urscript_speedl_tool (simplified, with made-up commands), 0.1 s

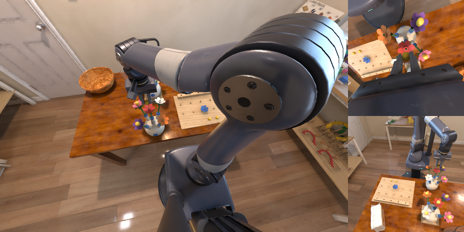R -126 425 327, 0 100 0, -98 0 -18, 20. Base. Head -8 60. Camera 745, 0 86 50, 100 0 0

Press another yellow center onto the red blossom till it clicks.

speedl(in_tool([-0.003, 0.004, 0.085, 0.00, 0.04, 0.00]), a=5)
rq_move(255)
set_base([0.000, 0.000, 0.00])
set_head([0.00, 0.00])
